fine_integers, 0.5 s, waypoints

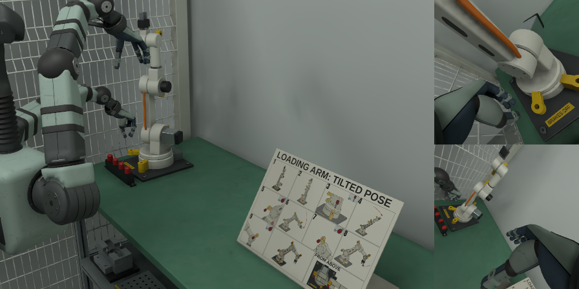R 469 14 1362, 0 0 -100, 100 0 0, 81, tips 13 -10 103, 18 89 104, 3 90 105, -11 90 102. L 718 344 987, -2 1 -100, -99 16 2, 12, tips 13 -24 105, 20 -47 106, 5 -50 105, -9 -34 56. Base. Camera -455 -1053 1657, 72 58 -37, 62 -78 -1
46933,1431,136198,22214,22215,-56,8060,1252,-1035,10329,1776,8898,10428,330,8962,10528,-1056,8989,10218,71772,34432,98701,20257,-23911,-257,1227,1302,-2391,10480,1979,-4743,10585,501,-5013,10541,-867,-3400,5584,0,0,0

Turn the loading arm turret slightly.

46842,1312,136240,22218,22216,-62,8060,1251,-1032,10330,1776,8896,10428,329,8961,10529,-1056,8988,10219,72888,34151,93393,20271,-23982,-169,0,1211,-3526,10487,1979,-4143,10585,501,-4205,10550,-865,-3400,5575,-22,-6,1
